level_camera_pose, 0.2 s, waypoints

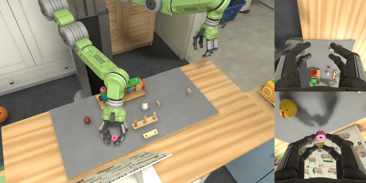R -82 792 437, -7 86 -50, 99 0 -14, 23, tips 18 -18 147, 18 21 147, -18 13 146, -18 -14 145. L 342 660 863, 0 100 0, 42 0 -91, 52, tips 18 34 146, 18 -34 147, -18 -34 146, -18 34 147. Base. Camera 869, 2 75 66, 100 -2 0
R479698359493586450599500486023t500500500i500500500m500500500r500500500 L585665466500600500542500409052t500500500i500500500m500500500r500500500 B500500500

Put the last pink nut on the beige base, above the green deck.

R483694371487586451597500475008t500503499i500498499m500502501r500499500 Lr500501500
